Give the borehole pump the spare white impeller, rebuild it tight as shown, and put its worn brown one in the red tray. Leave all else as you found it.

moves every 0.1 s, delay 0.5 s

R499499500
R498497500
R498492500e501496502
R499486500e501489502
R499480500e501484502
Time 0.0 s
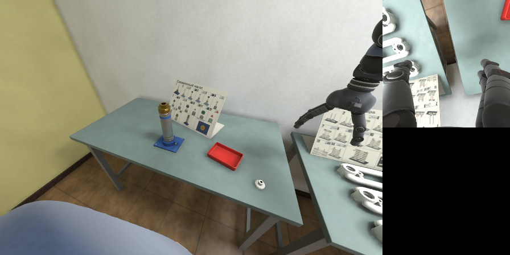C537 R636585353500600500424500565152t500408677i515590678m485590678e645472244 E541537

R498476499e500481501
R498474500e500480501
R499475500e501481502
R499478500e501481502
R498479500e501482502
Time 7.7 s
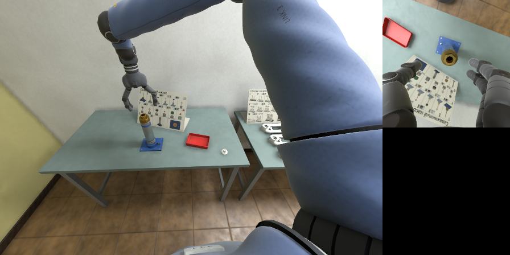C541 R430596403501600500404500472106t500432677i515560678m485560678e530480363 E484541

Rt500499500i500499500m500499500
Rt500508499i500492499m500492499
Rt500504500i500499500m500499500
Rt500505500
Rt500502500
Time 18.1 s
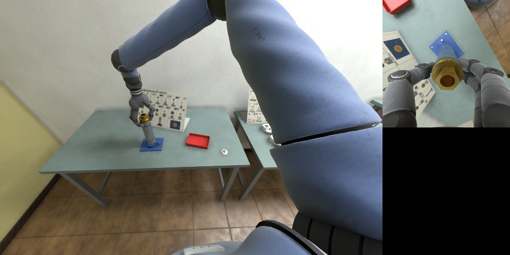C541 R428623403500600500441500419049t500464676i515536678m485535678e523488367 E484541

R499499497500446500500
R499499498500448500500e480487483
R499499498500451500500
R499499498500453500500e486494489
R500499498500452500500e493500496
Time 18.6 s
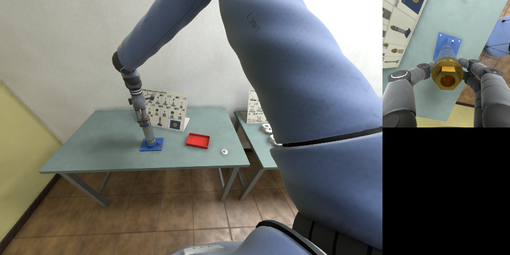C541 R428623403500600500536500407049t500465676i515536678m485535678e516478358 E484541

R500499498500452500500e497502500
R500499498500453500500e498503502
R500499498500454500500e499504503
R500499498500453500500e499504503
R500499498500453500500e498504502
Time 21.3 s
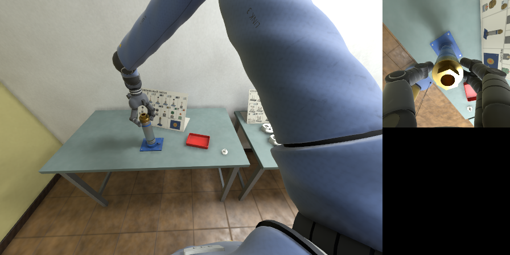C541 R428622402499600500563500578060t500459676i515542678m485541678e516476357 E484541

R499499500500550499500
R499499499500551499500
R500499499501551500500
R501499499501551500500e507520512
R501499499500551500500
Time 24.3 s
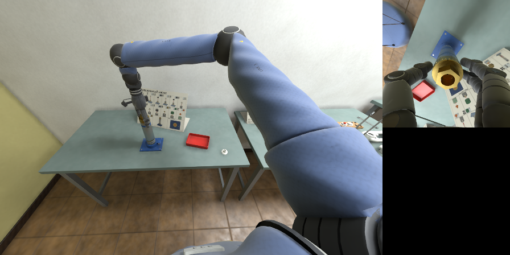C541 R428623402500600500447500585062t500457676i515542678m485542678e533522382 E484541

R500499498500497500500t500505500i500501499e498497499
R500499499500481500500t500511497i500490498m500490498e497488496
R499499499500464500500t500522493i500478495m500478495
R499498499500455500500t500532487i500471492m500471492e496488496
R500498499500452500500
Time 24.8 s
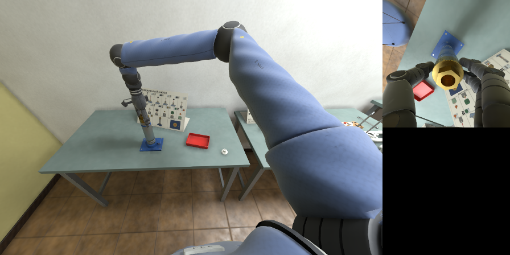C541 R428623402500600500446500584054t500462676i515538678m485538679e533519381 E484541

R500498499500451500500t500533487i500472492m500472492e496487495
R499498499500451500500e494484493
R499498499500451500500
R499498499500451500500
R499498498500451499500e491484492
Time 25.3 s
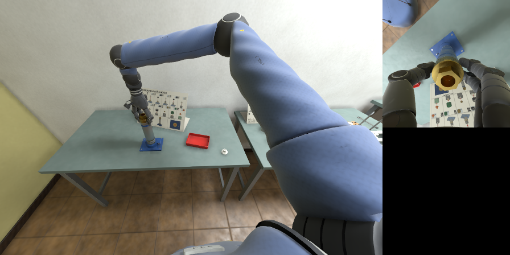C541 R428623402500600500414500552049t500465676i515537677m485536678e532513380 E484541

R499498498500453499500
R498498498500458500500
R499498498500459500500e495495497
R499498498500455500500
R499498497500451500500
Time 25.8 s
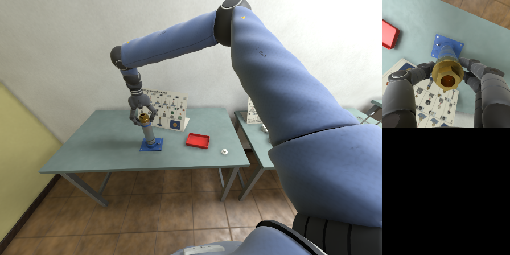C541 R428623403500600500412500453048t500466676i515536677m485536678e530502375 E484541

R499498497500450499500e488484489
R499498497500449499500
R499498497500449500500e487483488
R499498497500448500500
R499498497500449500500
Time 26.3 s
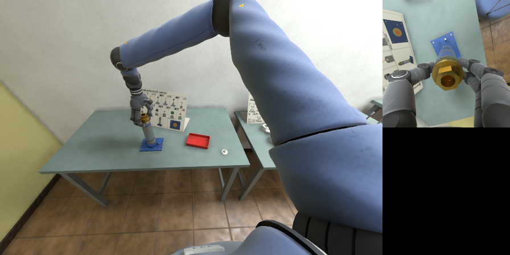C541 R428623403500600500469500405048t500465676i515536677m485536678e528498372 E484541

R499498497500447500500e485484486
R500499497500447500500
R500498497500446500500
R500499497500447500500e481484483
R500499497500447500500
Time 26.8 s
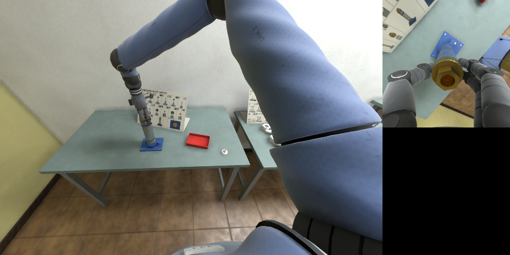C541 R428623403500600500561500420048t500465676i515536677m485535678e522487366 E484541

R500499497500447499500
R500499498500448499500
R500499498500451500500
R501499498500453500500e490496492
R501499498500453500500e496501498
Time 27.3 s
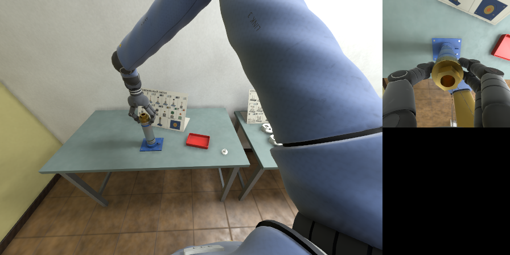C541 R427623403500600500600500510048t500465676i515536677m485536678e515477357 E484541

R500499498500458500500e499503502
R500499499500475500500
hold
hold
hold
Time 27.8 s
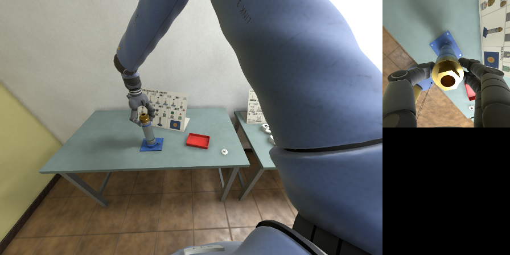C541 R428623402500600500549500587048t500465676i515536678m485536678e507470348 E484541

hold
hold
hold
hold
Rt500524493i500481496m500481496e502507507
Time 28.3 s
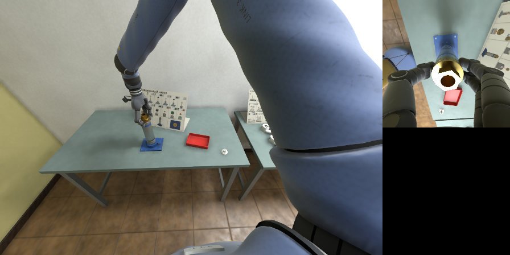C541 R428623402500600500511500599048t500465676i515536678m485536678e507469348 E484541

R500499499500501500500t500507498i500494499m500494499
Rt500499500i500501500m500501500e503507507
R500500499500504500500t500498500i500502500m500502500
R499499499500521500500t500498500i500503500m500503500e510514516
R499497499500540499500t500496500i500504500m500504500
R499498499500550500500t500495500i500504500m500504500
R498498499500552500500
R499498499500550500500i500501500m500501500e507516513
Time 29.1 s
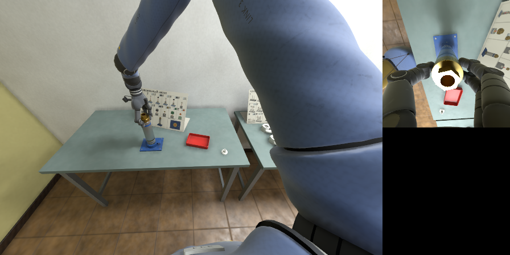C541 R428623402500600500512500599051t500463676i515537678m485537678e509470350 E484541

R499499499501544499500
R498499498501541499500
R499499499500543500500
R500499500500548500500
R500499500500551500500e508520514
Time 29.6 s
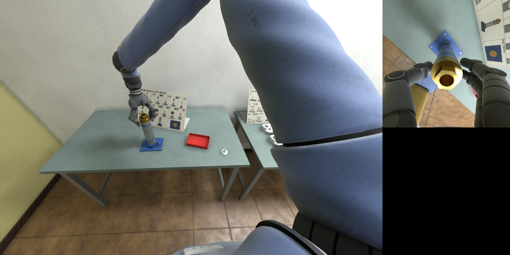C541 R428622403500600500574500567062t500457676i515542678m485542678e517478359 E484541

R499499499500550500500
R500498499501551499500
R500499499500552499500
R500499499500551500500
R501500499500551500500e505520511
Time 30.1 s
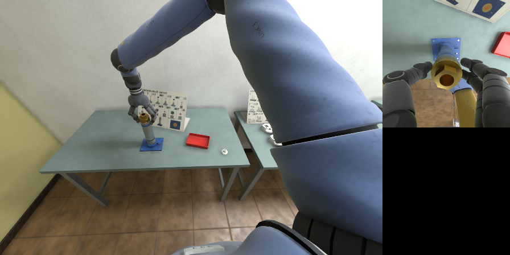C541 R428622403500600500599500486063t500457676i515542678m485542678e522486365 E484541

R500500499500550499500
R500499499500550499500
R500499498501550499500
R500498498501549500500e503517507
R500499498500548500500
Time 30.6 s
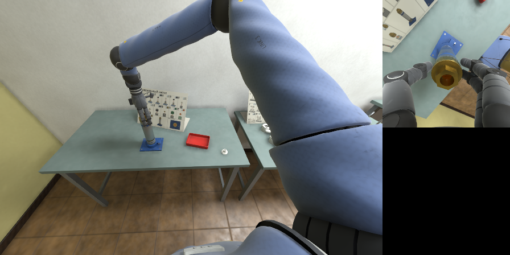C541 R428622403499600500544500410063t500457676i515542678m485542678e528497372 E484541

R500499498500548500500
R500500498500549499500e501517506
R500499498500549499500
R499499498500549500500
R500499498500549500500e501516505
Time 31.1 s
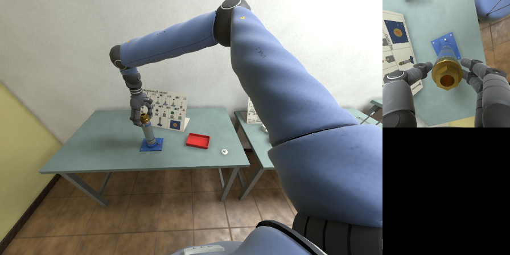C541 R428622403500600501452500412063t500457676i515542678m485542678e531506377 E484541

R500499498500548500500
R498498497501547500500
R499499498501546499500e498511503
R499499498500544499500e497504501
R499499498500541500500
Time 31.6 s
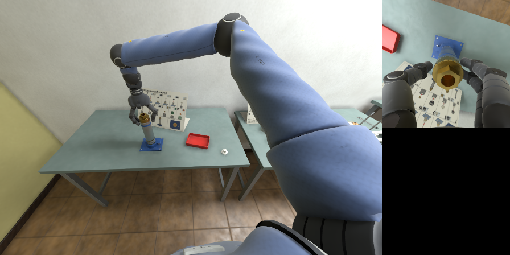C541 R428622403500600500401500486063t500457676i515542678m485542678e533515380 E484541

R499499498500529500500
R499499499500512500500
hold
R499499499500500500500
Rt500501500i500499500m500498500
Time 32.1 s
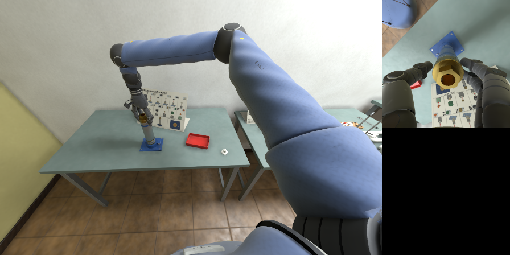C541 R428622402500600500427500568063t500457676i515542678m485542678e533520382 E484541

R500499498t500504500i500495500m500495500e498495498
R500500498501499500500e498491497
R499499498t500504500i500495500m500495500e498494498
R499499498500499500500t500504500i500501500m500499500e498500500
Rt500504500m500501500
Rt500504500
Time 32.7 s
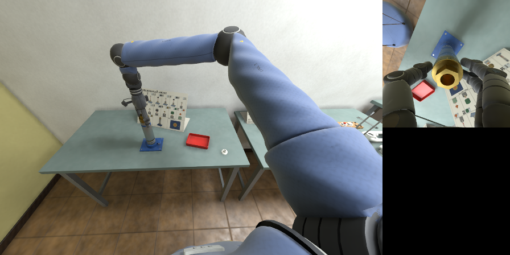C541 R428622402500600500447500585062t500457676i515542678m485541678e534522382 E484541

R499499498500486500500t500501500i500498500m500497500e497492497
R499499499500468500500t500514497i500487498m500486498
R500498499500457500500t500526492i500478495m500477494e496485495
R500498499500453500500t500533488i500474493m500473492
R500498499500452500500m500473492
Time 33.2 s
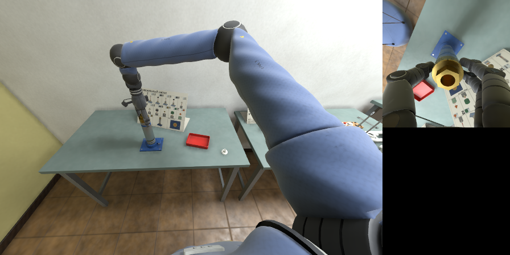C541 R428623402500600500446500584054t500462676i515540678m485538678e533519381 E484541

R499498499500451500500t500533487i500473492m500471491e495486494
R499498499500450500500
R499498499500451500500i500473493
R499498498499451500500e492485493
R499498498500453500500
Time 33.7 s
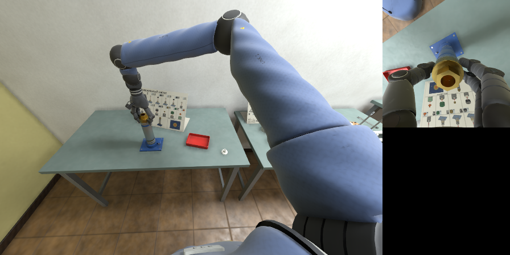C541 R428623402500600500408500540049t500465676i515537678m485536678e532512379 E484541

R499498498500456500500
R499498498500458500500e494495496
R499498498500457500500
R499498497500453500500
R499498497500450500500e489484491
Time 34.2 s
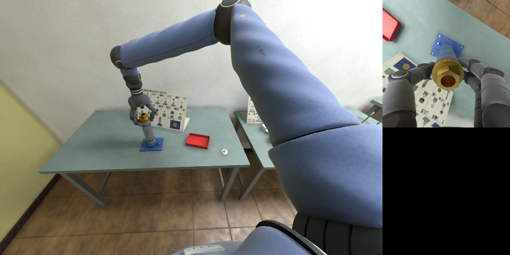C541 R428623403500600500413500450049t500465676i515537678m485536678e530503375 E484541

R499498497500448500500
R499498497500449500500
R499498497500449500500e487484487
R499498497500448500500
R499498497500447500500
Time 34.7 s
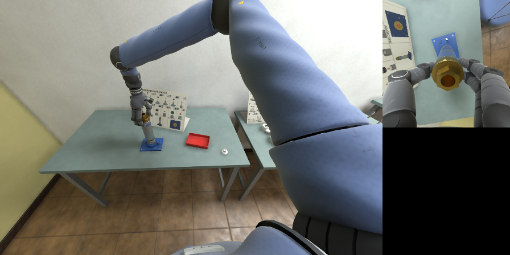C541 R428622403500600500481500402049t500465676i515536678m485536678e527496372 E484541

R500498497500447500500e485484486
R500498497500446500500
R500498497500447500500
R500498498500447500500e481485483
R500498498500446499500
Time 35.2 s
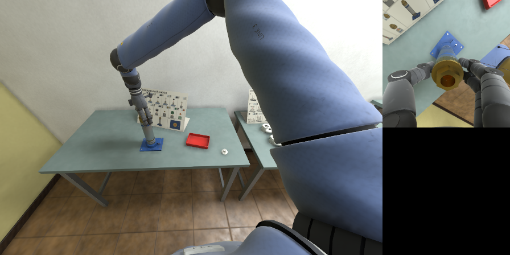C541 R427622403500600500571500430049t500465676i515536678m485536678e522485365 E484541

R500499498500449499500
R500498498500451500500
R501498498499452500500e489494490
R501496499500453500500e494498496
R500494499500455500500e498500499
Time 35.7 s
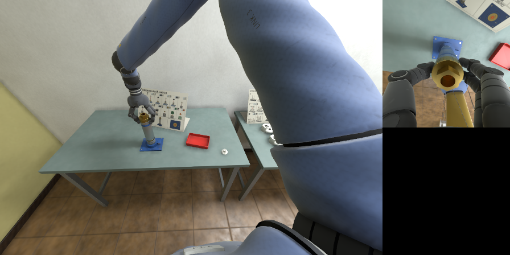C541 R427622402500600500594500534049t500465676i515536678m485536678e511473353 E484541

R500494499500469500500e499502501
hold
hold
hold
R499486499500500500500e505501504
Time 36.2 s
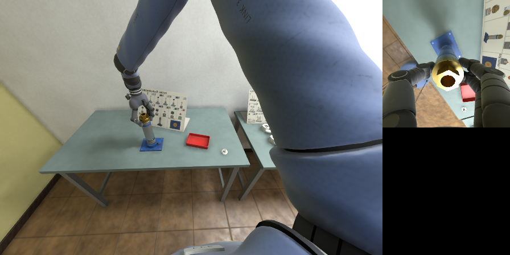C541 R428622402500600500538500593049t500465676i515536678m485536678e507469348 E484541

R499475499e513499505
R500467499e518499506
R500462498e514496502
R499460499
R498461498
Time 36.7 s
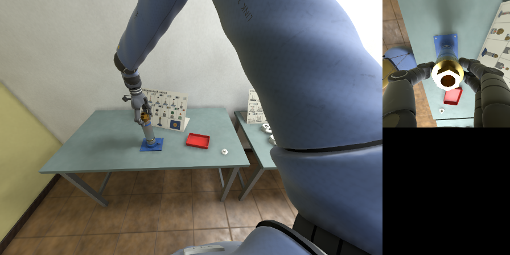C541 R428622402500600500511500599049t500465676i515536678m485536678e508469348 E484541

R498462498
R499461499
R500462499
R500464498
R499468498
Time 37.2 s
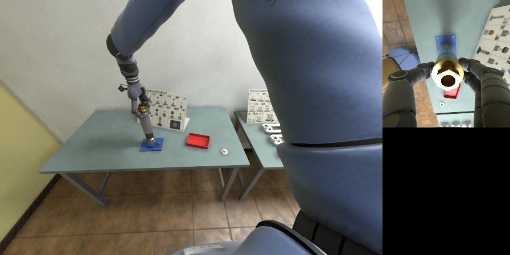C541 R428605402499600500511500599049t500465676i515536678m485536678e516464347 E484541

R499473498
R499484499
R499492499
hold
hold
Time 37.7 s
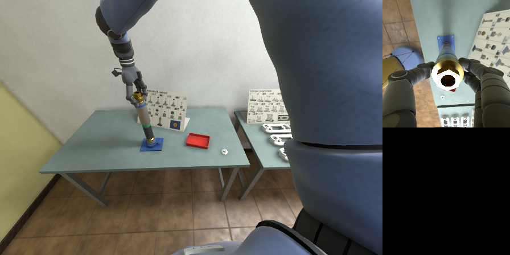C541 R428586402500600500511500599049t500465676i515536678m485536678e519456340 E484541

R496489496500508500500
R491482493500517500500
R480487488501525500500
R469498482501530499500
R463511480500532499500
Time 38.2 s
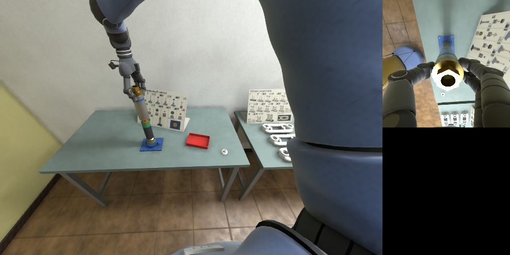C541 R428580402500600500511500599049t500465676i515536678m485536678e519453337 E484541

R462520479500532500500
R464525480500531500500
R467528481500531500500
R468531481501532500500
R471532482501532500500
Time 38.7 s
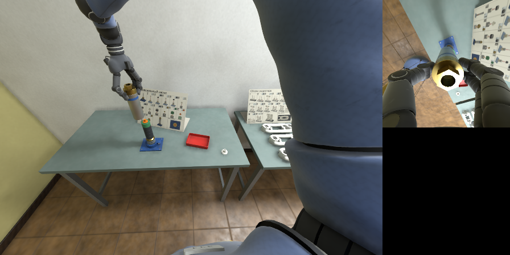C541 R420576398500600501545500589049t500465676i515536678m485536678e515455338 E484541

R472535483500532501500
R475537486500531501500
R478540487501532500500
R480541488501532500500
R484541490500531500500
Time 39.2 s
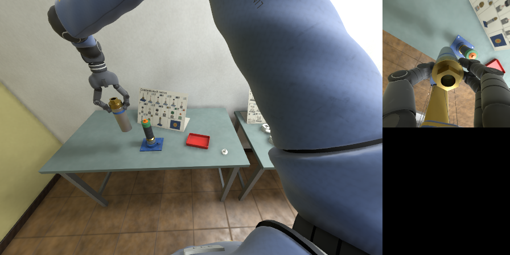C541 R401592388501600500588499548049t500465676i515536678m485536678e503471347 E484541

R488543491500530500500
R492543494501526500500
R496541496501520500500
R498532498501511501500
R499521499
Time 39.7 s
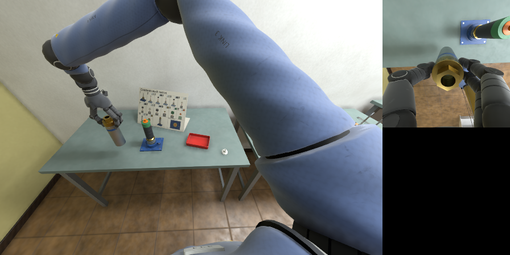C541 R388614381500600500599500488049t500465676i515536678m485536678e492492356 E484541

R501508499
R501500498500500500500
hold
hold
R500500500500499500500t500526492i500480495m500479495
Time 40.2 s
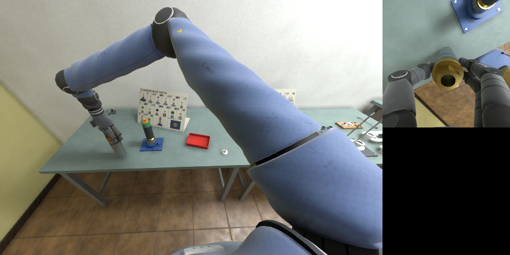C541 R384638378500600500585500448049t500465676i515536678m485536678e487512362 E484541

Rt500509498i500493499m500493499
R501500499500499500500t500499500i500501500m500501500
R501499499t500498500i500502500m500502500
R501494499t500497500i500503500m500503500
R500487499t500497500i500504500m500504500e498492496
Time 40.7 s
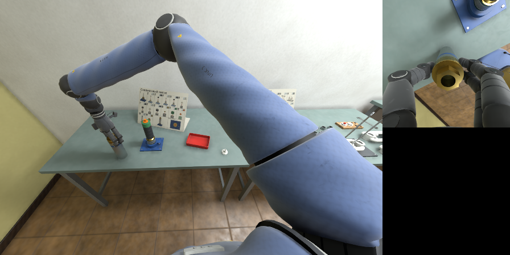C541 R384641378500600500585500448049t500465676i515536678m485536678e486514363 E484541

R500476499t500495500i500503500m500504500
R500469498
R500464498m500501500
R501463499500502499500
R507463503500512499500
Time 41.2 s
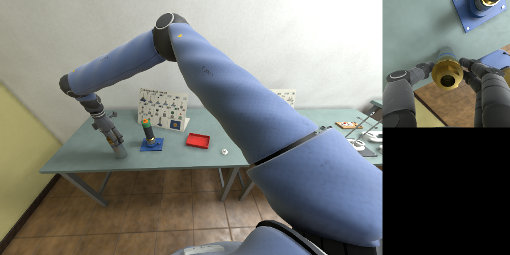C541 R384640378500600500586500449055t500462676i515539678m485539678e487514363 E484541

R514465507500524500500
R522468511500536500500
R528474514500544500500
R532479516499548499500e529503515
R534482517499548499500
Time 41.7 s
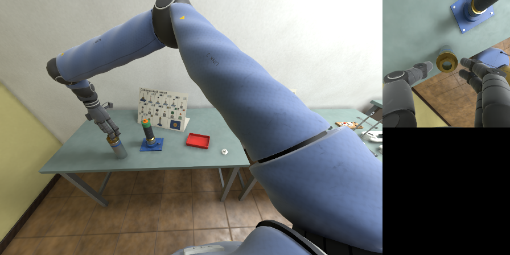C541 R384624378500600501585500448062t500457676i515542678m485542678e488503360 E484541

R533486517500546499500e528500511
R533490516500545499500e527495507
R532493516500544499500e526495506
R532497516500543499500e525495505
R533502517500544499500e526503508
